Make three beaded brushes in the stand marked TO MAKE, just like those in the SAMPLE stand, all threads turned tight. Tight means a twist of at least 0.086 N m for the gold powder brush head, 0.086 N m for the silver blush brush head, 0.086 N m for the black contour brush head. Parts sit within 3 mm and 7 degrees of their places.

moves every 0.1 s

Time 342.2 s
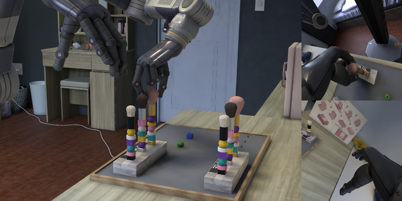C513 R480525427500600500592500461096t515488623i521606624m504606625r487607622l472604602e424538461 L506556518500600500594500535026t515474624i524433625m506433625r490457556l478458551e499502593

L498499500500506500500
L499499501500501500500
hold
hold
L499499500500498500500t502489497i499505499m500505498
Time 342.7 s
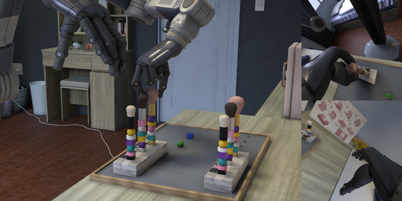C513 R479525427500600500592500461096t515488623i521606624m504606625r487607622l472604602e424538460 L506556519500600500594500533026t515473624i524433625m506433625r490457556l478458551e500502592

L499499500500495500500t501496499i500502499m500502499
L498500500500487500500t500501500i500499500m500499500
L498500500499478500500t499502500i500498500m500498500e489506518
L499499501500464500500t500503500i500497500m500497500
L499499501500451500500t500504500i500496500m500496500
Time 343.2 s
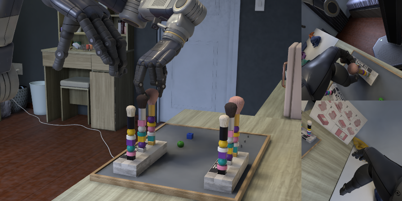C513 R479525427500600500592500461096t515488623i521606624m504606625r487607622l472604602e424538461 L506556518500600501571500571032t515477624i524430625m506430625r490457556l478458551e494505600

L499500501500446499500t500505500i500495500m500496500r500501502l500500502e463518537
L499500501500445499500m500497500r500502506l501502505
L498499500500447500500t500502500r500502504l501504505
L498499499500448500500r500502507l500501504
L499500499500448500500l500500503
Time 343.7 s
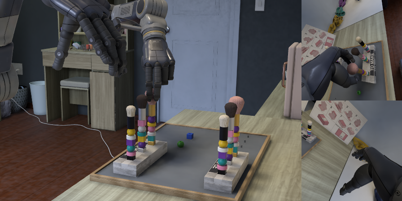C513 R479525427500600500592500461096t515488623i521606624m504606625r487607622l472604602e424538461 L506556519500600501478499598040t515481624i524426625m506426625r490460563l478460556e474515614

L499500499500448500500r500500504l500500503
L499499500500447500500r500500502l501501503
L500499500500445499500l500500501
L500499500501446499500l501500501
L500500500501449500500
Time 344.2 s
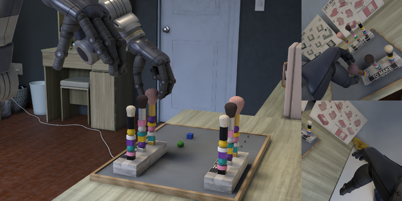C513 R479525427500600500592500461096t515488623i521606624m504606625r487607622l472604602e424538461 L506555518500600499407500536040t515481624i524426625m506426625r490460566l479461559e459534599

L499501501501454500500
L498502502501463500500e504510462
L498502502502475500500
L498501502501488500500
hold
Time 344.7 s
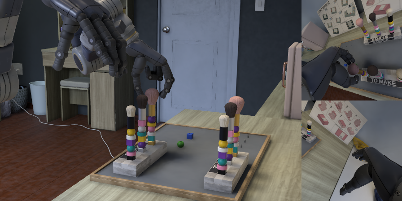C513 R480525427500600500592500461096t515488623i521606624m504606625r487607622l472604602e424538460 L506555518501600499401500487040t515481624i524426625m506426625r490460566l479461560e459540582

hold
hold
hold
Lt500497500i500503500m500503500
Lt500495500i500505500m500505500
hold
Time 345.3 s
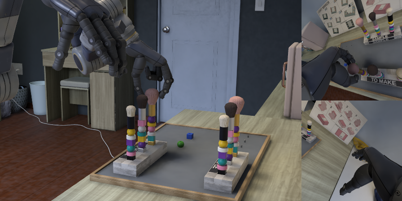C513 R479525427500600500592500461096t515488623i521606624m504606625r487607622l472604602e424538460 L506555518500600500401500488033t515478624i524429625m506429625r490460566l479461560e459540582

Lt500496500i500505500m500505500
Lt500497500i500504500m500505500
Lt500501500i500504500m499500500
Lt500499500i500501500m500501500
Lt500492499i499502500m500503499r500500499l500500499
Lt501486497i499504499m500506498r500500497l500500497
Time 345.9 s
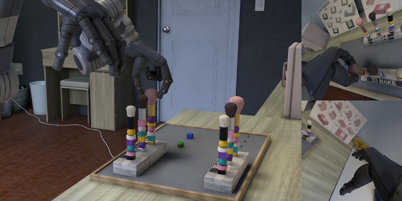C513 R479525427500600500592500461096t515488623i521606624m504606625r487607622l472604602e424538460 L506555518500600500401500488029t515477624i524433626m506432625r490460566l479461559e459540582

Lt501489498m500505498
L500500500500501500500t501490498i500506499m500507498r500500497l501500497
L499499500500510500500r500500497l501499498
L499499501500522500500l501499498e493497519
L500499501500534500500t500489497i499506498r500500497l500500498e500489536
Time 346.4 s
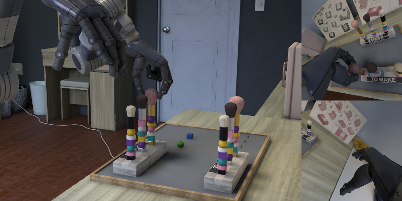C513 R479525427500600500592500461096t515488623i521606624m504606625r487607622l472604602e424538460 L506555518500600500400500504027t516475624i524433626m506433625r491460561l479460555e458540586

L500499501500543500500l500500498
L499500502500549500500t500487497r499500497l500500498e514472551
L498500501500552500500t501486497m500507498l500499498
L498500501500553501500t501485497i499507499r500499498
L499500500500553501500l500499499
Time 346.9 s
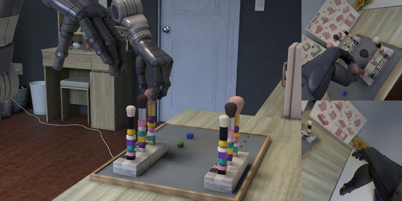C513 R479525427500600500592500461096t515488623i521606624m504606625r487607622l472604602e424538460 L506556519500600501441499581026t515474624i524433625m507433625r490460558l479459552e467524611

L500499500499553501500i499507498l500499499e534460517
L500499500499552500500t501487497r499499499
L500499499499551500500
L500499499499553500500
L500498499499555501500r500498499
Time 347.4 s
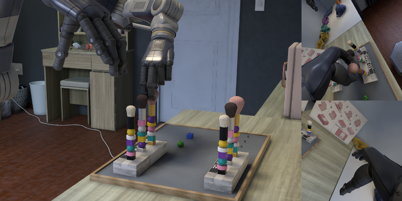C513 R479525427500600500592500461096t515488623i521606624m504606625r487607622l472604602e424538461 L506556519500600501534499594026t516474624i524434625m507433625r490459556l478458551e485508611

L499498499500556501500
L498498498499553500500e535482459
L498498498499542500500
L498499500500529500500
L498499500500515500500
